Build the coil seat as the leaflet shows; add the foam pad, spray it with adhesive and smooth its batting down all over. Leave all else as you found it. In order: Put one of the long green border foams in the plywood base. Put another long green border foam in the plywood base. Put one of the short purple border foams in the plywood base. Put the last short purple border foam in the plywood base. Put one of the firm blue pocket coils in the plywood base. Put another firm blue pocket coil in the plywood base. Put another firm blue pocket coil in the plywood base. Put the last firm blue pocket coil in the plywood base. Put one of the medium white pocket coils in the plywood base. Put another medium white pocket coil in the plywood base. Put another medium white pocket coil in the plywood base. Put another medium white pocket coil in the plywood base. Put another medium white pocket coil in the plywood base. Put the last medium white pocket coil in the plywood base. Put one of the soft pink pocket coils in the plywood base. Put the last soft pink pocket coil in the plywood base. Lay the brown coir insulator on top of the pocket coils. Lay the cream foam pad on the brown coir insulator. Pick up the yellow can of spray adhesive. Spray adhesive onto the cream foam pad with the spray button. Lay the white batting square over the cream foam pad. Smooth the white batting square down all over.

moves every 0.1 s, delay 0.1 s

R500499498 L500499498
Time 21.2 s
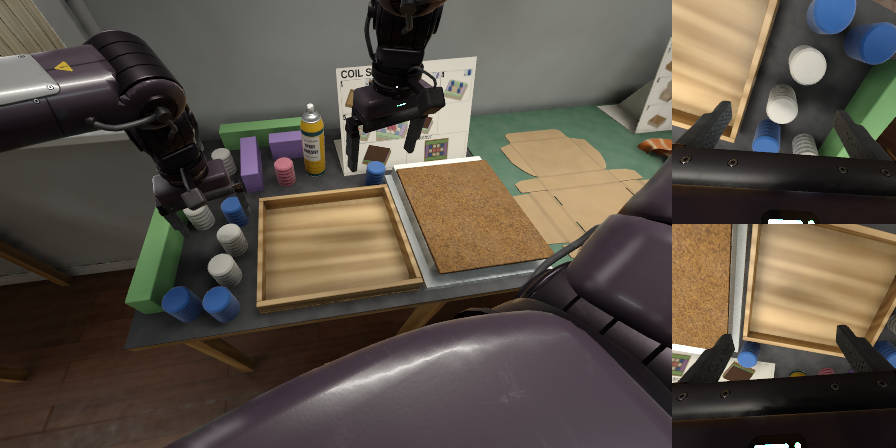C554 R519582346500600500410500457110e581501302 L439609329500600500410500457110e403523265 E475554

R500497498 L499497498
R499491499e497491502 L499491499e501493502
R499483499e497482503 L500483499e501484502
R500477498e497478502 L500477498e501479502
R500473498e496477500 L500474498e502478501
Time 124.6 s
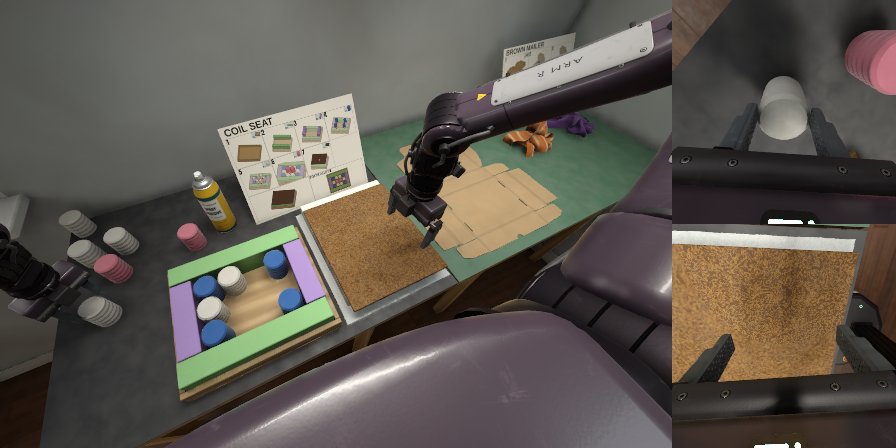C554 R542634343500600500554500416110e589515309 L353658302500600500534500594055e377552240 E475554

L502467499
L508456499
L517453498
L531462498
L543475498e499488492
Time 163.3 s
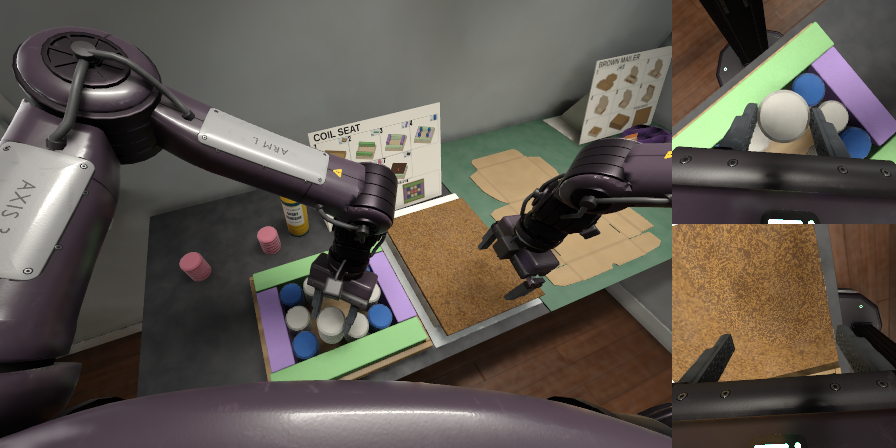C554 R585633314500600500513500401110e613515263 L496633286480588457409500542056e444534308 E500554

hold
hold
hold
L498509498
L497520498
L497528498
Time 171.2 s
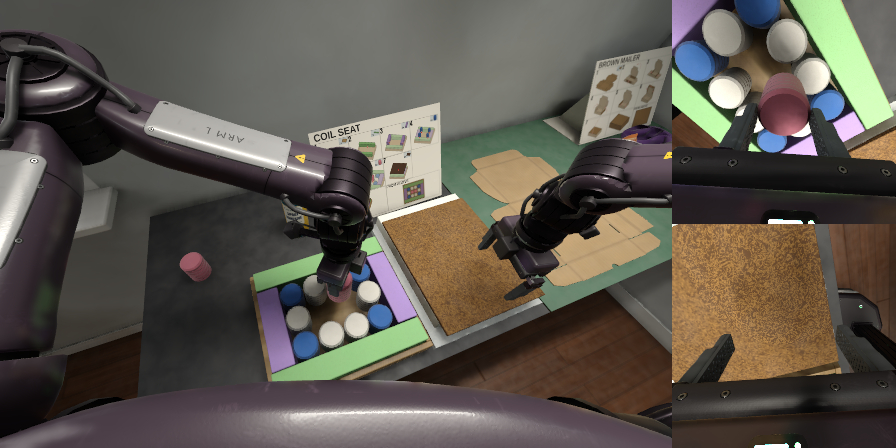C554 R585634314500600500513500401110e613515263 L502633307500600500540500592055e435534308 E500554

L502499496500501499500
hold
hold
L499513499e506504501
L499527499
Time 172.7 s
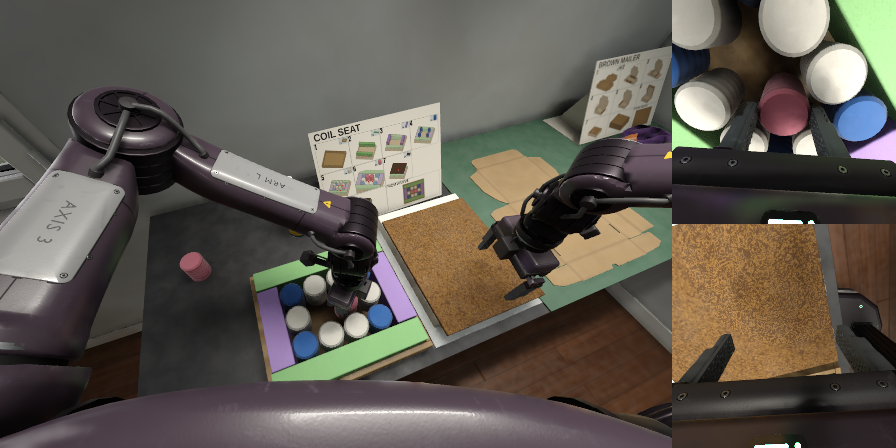C554 R585634314500600500513500401110e613515263 L505655305500600500542500591058e441547310 E500554

hold
hold
hold
L499488498
L499477498
L499477499e499484498
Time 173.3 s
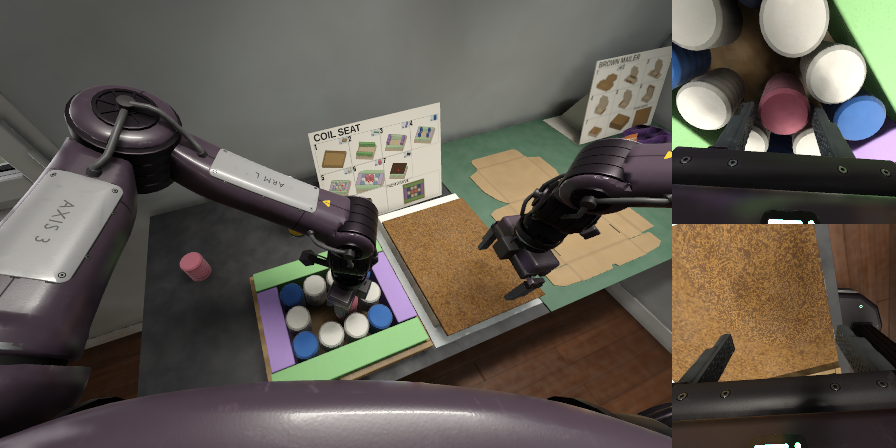C554 R585634314500600500513500401110e613515263 L504652305500600500542500591061e440544310 E500554

L499482499
L499489499
hold
hold
hold
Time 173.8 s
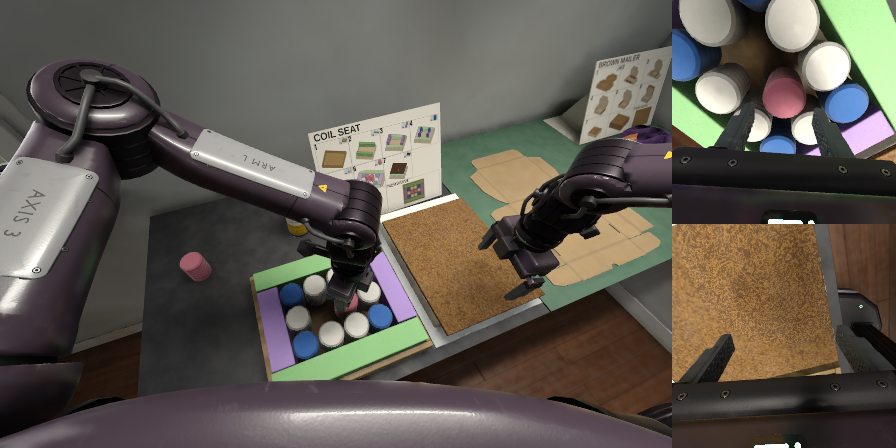C554 R585633314500600500513500401110e613515263 L505645305500600500542500591061e439541309 E500554

hold
R499495498e499496503 L499496499e501497500
R499489499e499490503 L499489499e501490500
R499482499e499484503 L499482499e501484500
R499477498e499479502 L499477498e501479500
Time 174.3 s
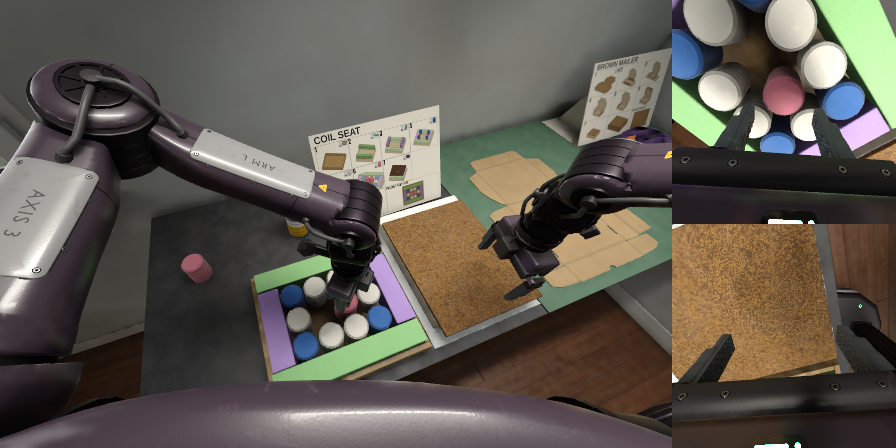C554 R585633314500600500513500401110e613515263 L504645305500600500542500591061e439540309 E500554

R499472498e499476500 L499473498e500476500
R499474499e499477501 L499474499e500477500
R499476499e499479502 L499477499e501479500
R499478499e499480503 L499479499e501480500
R499479499e499480503 L499479499e501480500
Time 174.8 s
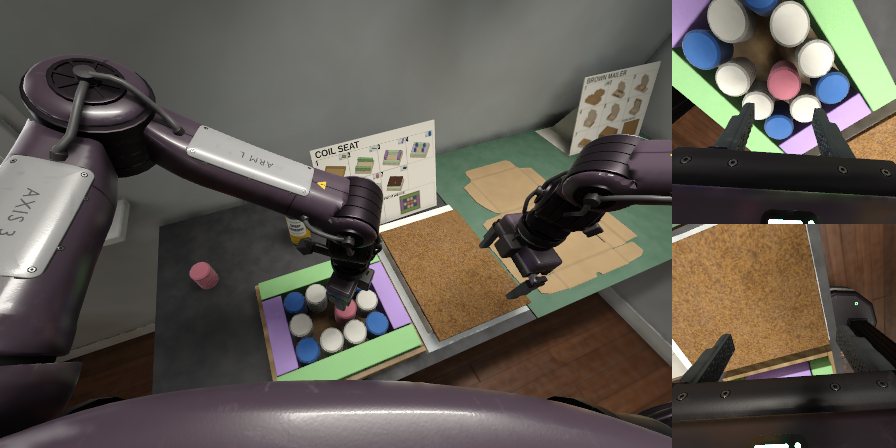C554 R585632314500600500513500401110e613514262 L505644305500600500542500591061e439540309 E500554

R499479499e499480503 L499479499e501480500
R499478499e499480503 L499479498e501480500
R499479498e499480503 L499480498e501481500
R499480498e499480503 L499481499e501481500
R499483499e499482505 L499484499e502483500
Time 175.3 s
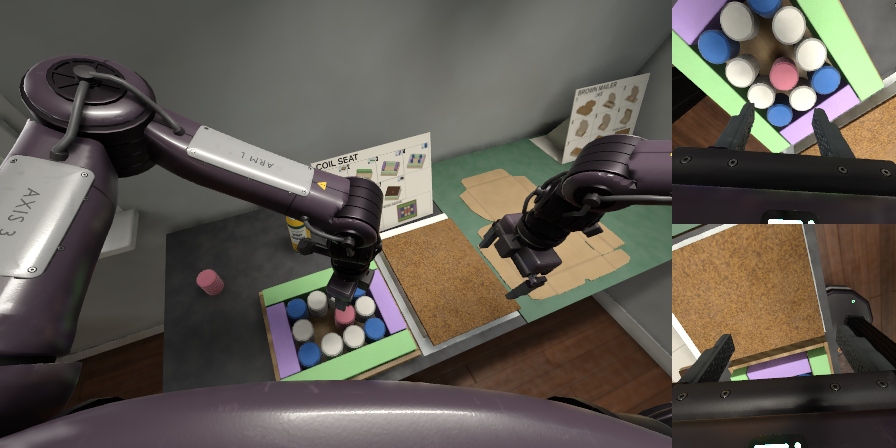C554 R585632314500600500513500401110e613514262 L505644305500600500542500591061e439540309 E500554

R499489499e499487506 L499489499e502488501
hold
hold
hold
hold
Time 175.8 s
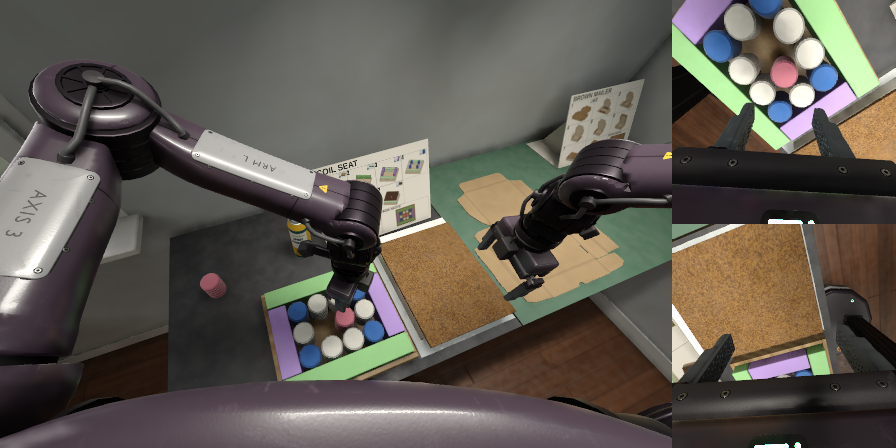C554 R585634314500600500513500401110e613515263 L505645305500600500542500591061e440541309 E500554

R499498498
L494500500501500500512
L481504503
L468509507
L458512510
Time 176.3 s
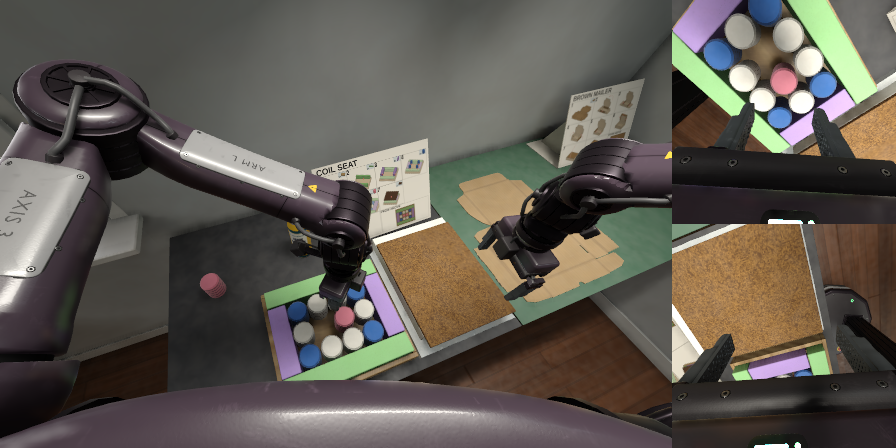C554 R585633314499600500513500401110e612515263 L497647307500600500542500591062e432541309 E500554

L454514511e464501494
L453514511e466499492
L453514511e465502490
L454514511e460512487
L454514511e459518484
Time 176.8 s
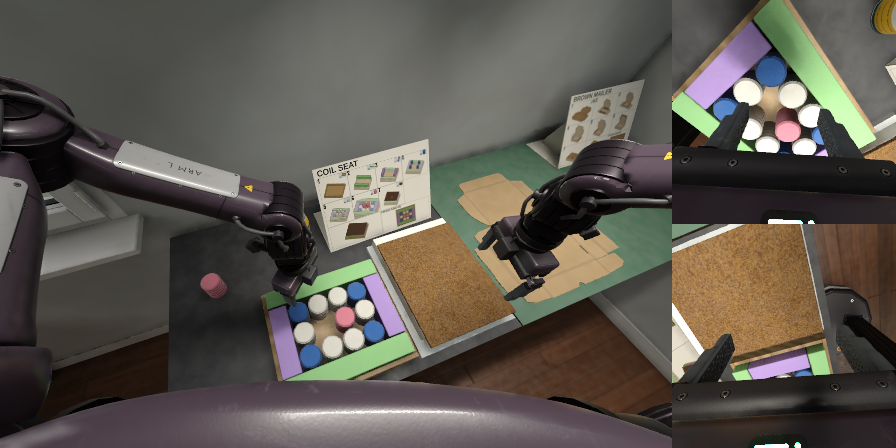C554 R585634314500600500513500401110e613515263 L472656314500600500542500591073e412544303 E500554

L453514511e461520481
L452514512e464517479
L452514512e467515478
L453513511e472512478
L453514511e477512479
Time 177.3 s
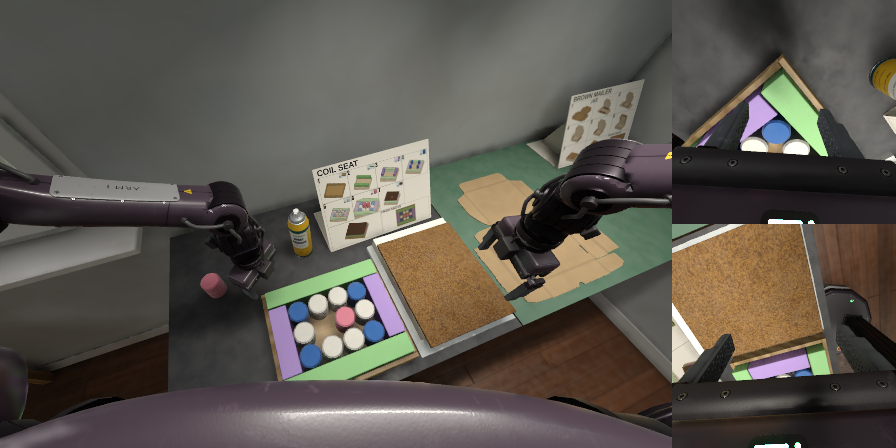C554 R586634314500600500513500401110e614515263 L446664321500600500542500591073e392553291 E500554

L454514511e481511481
L454514512e485506484
L454514512e488507486
L454514511e490510487
L454513511
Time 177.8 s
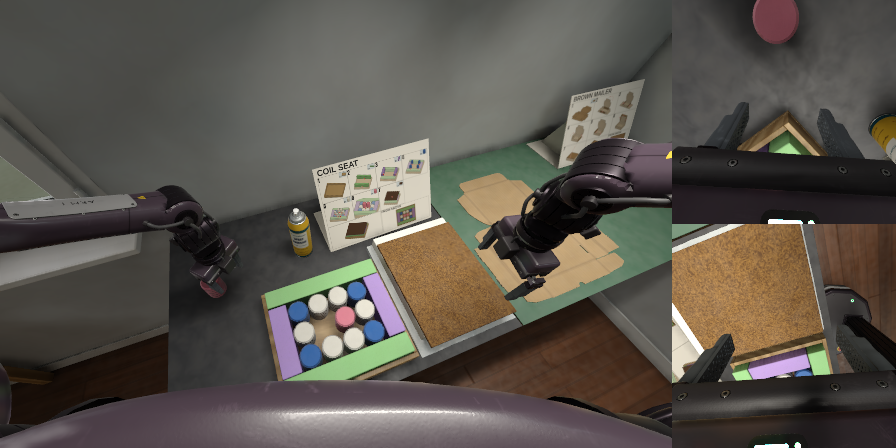C554 R586633314500600500513500401110e613515263 L420672328500600500542500591073e383557281 E500554

L455514511
L461515510
L475518506
L488518502
L497510500
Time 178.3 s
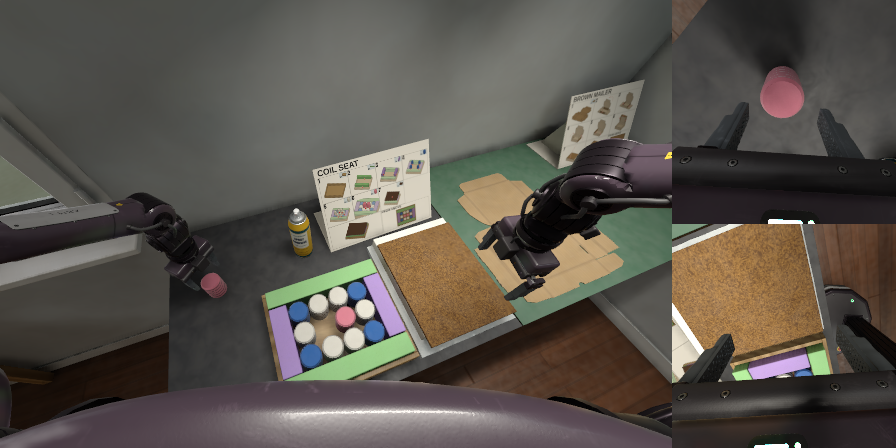C554 R586633314500600500513500401110e614515263 L403682332500600500542500591073e383562280 E500554

hold
hold
hold
hold
L500507499
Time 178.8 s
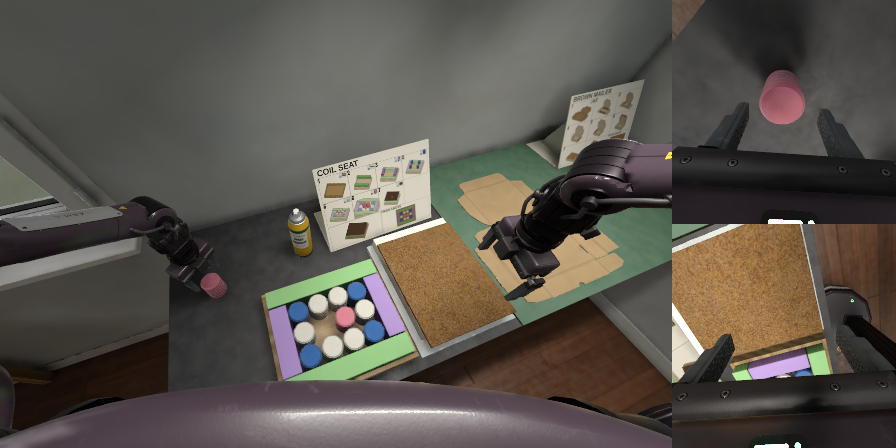C554 R586633314500600500513500401110e614515263 L403683333500600500542500591073e383562281 E500554

L500515499
L501516498
L501512498
L500506499
hold
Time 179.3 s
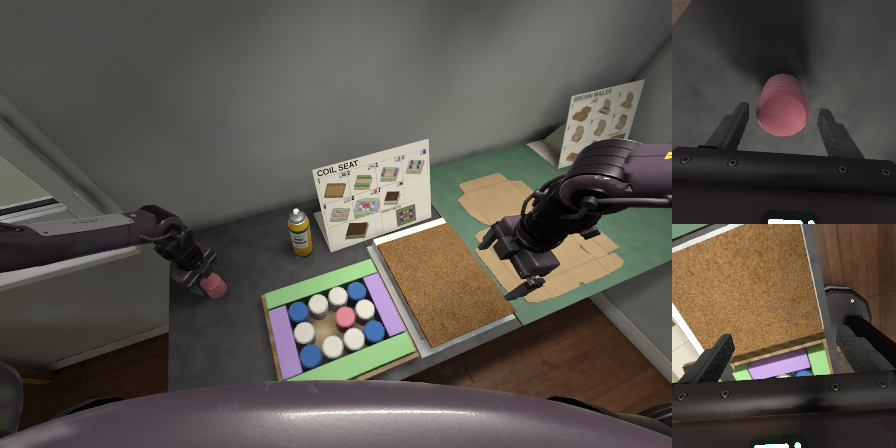C554 R586633314500600500513500401110e614515263 L403690332500600500542500591073e386566282 E500554

hold
L501499499500500500477
hold
L500499499
hold
hold
